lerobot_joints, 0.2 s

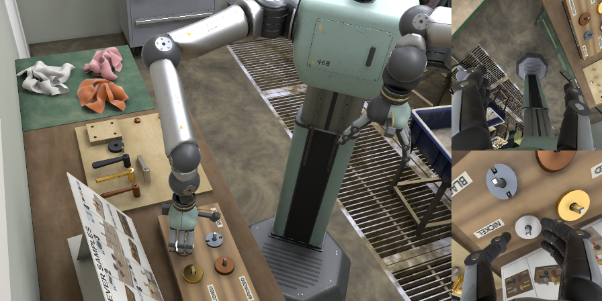R joints 87 42 -113 83 -64 0 119, 563 -302 82, 0 0 -100, 97 23 0, 54, tips 0 -37 146, 23 32 147, 0 35 147, -23 32 146. L joints 129 33 -96 125 -83 35 -88, 396 116 427, 0 0 -100, 0 -100 0, 126, tips 0 76 145, 23 -74 147, 0 -74 147, -23 -74 147. Torso joints 879. Base. Camera 1307 -10 1160, -71 -18 -68, -31 95 6
{"right_j1.pos": 86.9, "right_j2.pos": 41.8, "right_j3.pos": -113.3, "right_j4.pos": 83.4, "right_j5.pos": -64.4, "right_j6.pos": 0.0, "right_j7.pos": 118.9, "right_grip.pos": 43, "right_thumb_x.pos": 0.0, "right_thumb_y.pos": -36.8, "right_thumb_z.pos": 145.6, "right_index_x.pos": 23.0, "right_index_y.pos": 31.6, "right_index_z.pos": 146.6, "right_middle_x.pos": 0.0, "right_middle_y.pos": 34.9, "right_middle_z.pos": 147.3, "right_ring_x.pos": -23.0, "right_ring_y.pos": 31.8, "right_ring_z.pos": 146.5, "left_j1.pos": 128.7, "left_j2.pos": 33.1, "left_j3.pos": -96.2, "left_j4.pos": 125.2, "left_j5.pos": -83.4, "left_j6.pos": 35.0, "left_j7.pos": -87.5, "left_grip.pos": 100, "left_thumb_x.pos": 0.0, "left_thumb_y.pos": 75.7, "left_thumb_z.pos": 144.9, "left_index_x.pos": 23.0, "left_index_y.pos": -74.1, "left_index_z.pos": 146.5, "left_middle_x.pos": 0.0, "left_middle_y.pos": -74.1, "left_middle_z.pos": 146.5, "left_ring_x.pos": -23.0, "left_ring_y.pos": -74.1, "left_ring_z.pos": 146.5, "t1.pos": 879.1, "forward.pos": 0.0, "left.pos": 0.0, "turn_left.pos": 0.0}

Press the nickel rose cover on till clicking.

{"right_j1.pos": 89.6, "right_j2.pos": 48.0, "right_j3.pos": -112.1, "right_j4.pos": 89.9, "right_j5.pos": -67.6, "right_j6.pos": -0.6, "right_j7.pos": 121.1, "right_grip.pos": 56, "right_thumb_x.pos": 0.0, "right_thumb_y.pos": -43.6, "right_thumb_z.pos": 145.1, "right_index_x.pos": 23.0, "right_index_y.pos": 41.6, "right_index_z.pos": 146.6, "right_middle_x.pos": 0.0, "right_middle_y.pos": 43.4, "right_middle_z.pos": 146.3, "right_ring_x.pos": -23.0, "right_ring_y.pos": 42.0, "right_ring_z.pos": 146.5, "left_j1.pos": 128.7, "left_j2.pos": 33.1, "left_j3.pos": -96.0, "left_j4.pos": 125.5, "left_j5.pos": -83.4, "left_j6.pos": 35.1, "left_j7.pos": -87.2, "left_grip.pos": 100, "left_thumb_x.pos": 0.0, "left_thumb_y.pos": 75.7, "left_thumb_z.pos": 144.9, "left_index_x.pos": 23.0, "left_index_y.pos": -74.1, "left_index_z.pos": 146.5, "left_middle_x.pos": 0.0, "left_middle_y.pos": -74.1, "left_middle_z.pos": 146.5, "left_ring_x.pos": -23.0, "left_ring_y.pos": -74.1, "left_ring_z.pos": 146.5, "t1.pos": 879.3, "forward.pos": -0.1, "left.pos": 0.0, "turn_left.pos": 0.0}
